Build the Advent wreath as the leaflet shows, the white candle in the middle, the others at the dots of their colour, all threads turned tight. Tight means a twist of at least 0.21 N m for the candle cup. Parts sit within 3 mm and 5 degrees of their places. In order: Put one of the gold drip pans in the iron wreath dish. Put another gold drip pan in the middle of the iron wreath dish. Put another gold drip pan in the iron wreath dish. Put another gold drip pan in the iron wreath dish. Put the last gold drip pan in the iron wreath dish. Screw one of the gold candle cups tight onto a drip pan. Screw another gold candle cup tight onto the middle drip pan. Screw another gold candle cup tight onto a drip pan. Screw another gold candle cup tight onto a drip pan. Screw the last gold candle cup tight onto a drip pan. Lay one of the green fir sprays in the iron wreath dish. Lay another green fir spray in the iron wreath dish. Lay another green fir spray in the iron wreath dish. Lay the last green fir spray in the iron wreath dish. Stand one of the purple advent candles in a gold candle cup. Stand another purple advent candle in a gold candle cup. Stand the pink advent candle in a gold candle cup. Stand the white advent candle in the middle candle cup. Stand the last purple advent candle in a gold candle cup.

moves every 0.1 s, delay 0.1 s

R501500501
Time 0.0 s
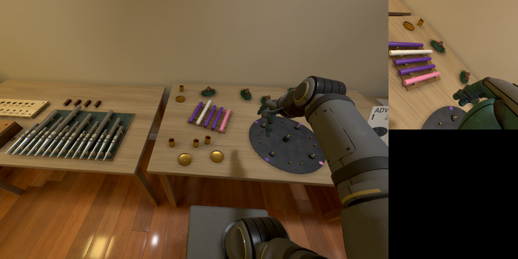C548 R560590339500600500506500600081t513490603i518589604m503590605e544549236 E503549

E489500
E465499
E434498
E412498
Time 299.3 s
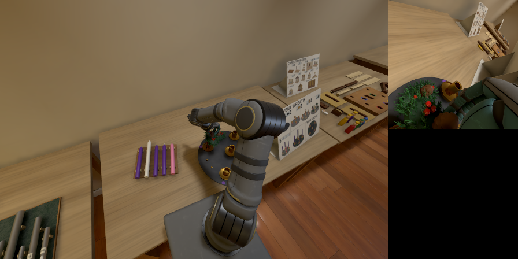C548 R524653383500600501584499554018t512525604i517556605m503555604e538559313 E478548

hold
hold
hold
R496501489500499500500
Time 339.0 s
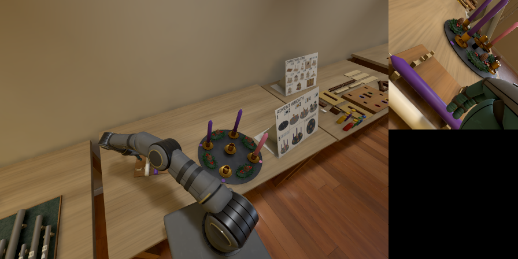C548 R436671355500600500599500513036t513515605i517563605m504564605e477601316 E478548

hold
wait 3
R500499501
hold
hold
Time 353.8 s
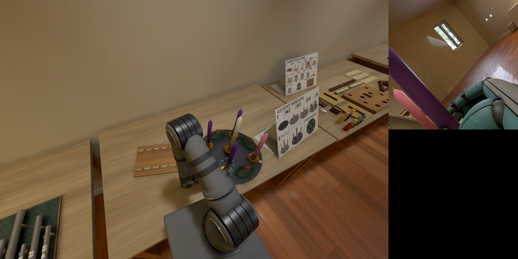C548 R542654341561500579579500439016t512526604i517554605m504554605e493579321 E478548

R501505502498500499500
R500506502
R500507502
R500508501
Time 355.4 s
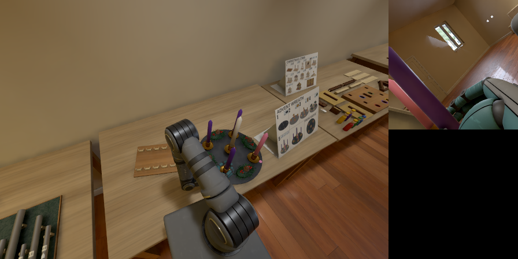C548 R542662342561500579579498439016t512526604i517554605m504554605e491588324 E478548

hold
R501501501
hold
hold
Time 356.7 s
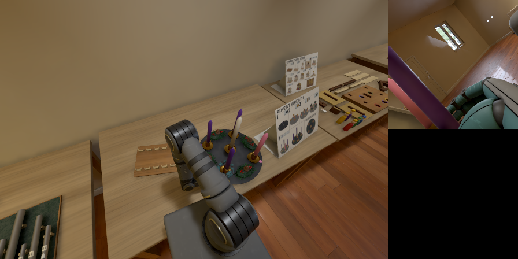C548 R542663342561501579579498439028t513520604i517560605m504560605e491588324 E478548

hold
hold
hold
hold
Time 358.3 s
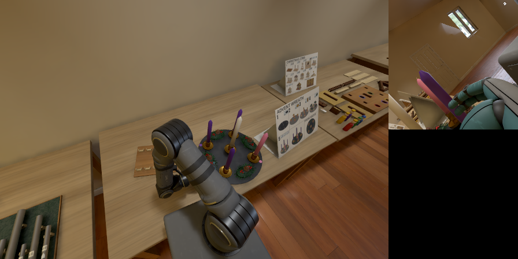C548 R514649338546500589589500454049t513508604i517570605m504570605e486577313 E478548

hold
hold
hold
hold
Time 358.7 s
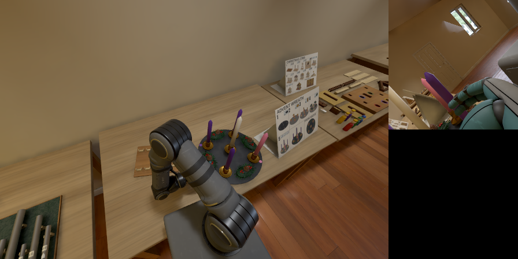C548 R510648337544501590590500456049t513508604i517570605m504570605e485575311 E478548

hold
hold
hold
hold
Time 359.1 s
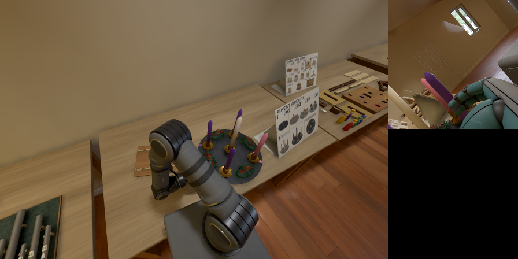C548 R510648337544500590590500456049t513508604i517570605m504570605e485575311 E478548

hold
hold
hold
hold
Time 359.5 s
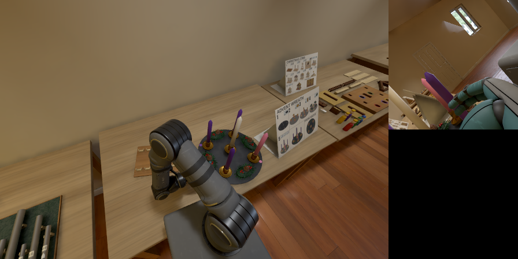C548 R510648337544500590590500456049t513508604i517570605m504570605e485575311 E478548

done
